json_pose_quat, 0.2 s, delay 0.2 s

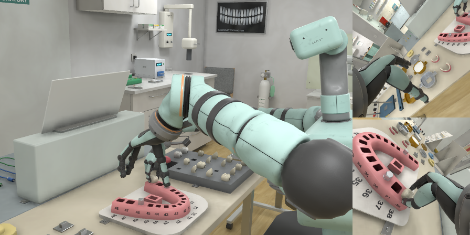R 614 -49 57, 1 0 -100, 20 98 0, 13, tips 13 22 104, 13 57 105, 5 38 53. L 348 371 267, 0 0 -100, -100 0 0, 81, tips 13 10 103, 18 -89 104, 3 -90 105. Base. Camera -63 947 556, 50 -84 -23, -86 -52 2
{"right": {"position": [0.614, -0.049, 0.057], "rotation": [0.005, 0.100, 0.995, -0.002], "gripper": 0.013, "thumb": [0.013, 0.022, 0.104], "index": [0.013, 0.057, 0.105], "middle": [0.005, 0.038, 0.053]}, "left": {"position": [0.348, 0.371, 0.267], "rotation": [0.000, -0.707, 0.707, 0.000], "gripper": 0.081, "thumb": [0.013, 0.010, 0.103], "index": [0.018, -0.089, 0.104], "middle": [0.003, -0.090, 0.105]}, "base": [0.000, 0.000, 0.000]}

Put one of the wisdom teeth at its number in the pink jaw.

{"right": {"position": [0.614, -0.048, 0.058], "gripper": 0.020, "thumb": [0.012, 0.016, 0.104], "index": [0.013, 0.062, 0.105], "middle": [0.005, 0.038, 0.052]}, "left": {"rotation": [0.000, -0.707, 0.707, -0.001]}}
